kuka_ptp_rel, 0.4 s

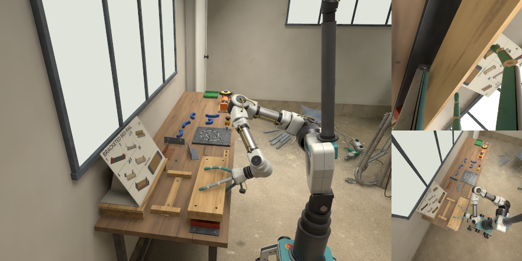R joints 119 3 -111 124 -138 98 -55, 566 69 69, 88 1 -47, 47 1 88, 127, tips 0 -11 200, 86 50 198, -86 50 199. Torso joints 213. Base. Camera 432 1161 907, 16 -89 -43, -98 -18 0

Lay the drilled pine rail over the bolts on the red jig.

PTP_REL {A1 -0.86, A2 -0.48, A3 -0.85, A4 -0.16, A5 -0.93, A6 0.19, A7 0.70}
GRIP(124.2)
